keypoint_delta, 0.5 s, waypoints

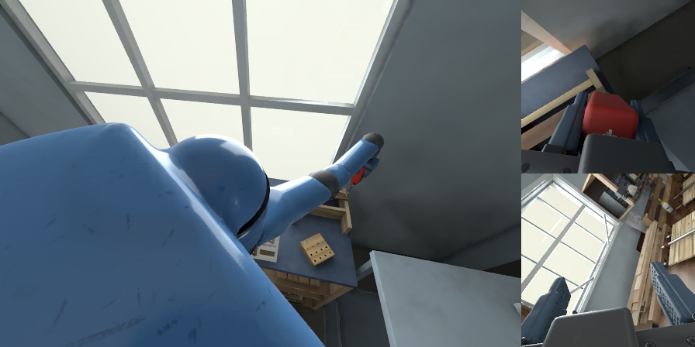R 482 92 -685, 40 1 -92, -67 69 -28, 94. L 497 612 604, 28 94 21, 60 0 -80, 46. Base. Head 62 46. Camera 1762, 0 72 69, 100 0 0

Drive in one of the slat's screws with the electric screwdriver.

R499500499 L499508500495499508506499493 B500500500
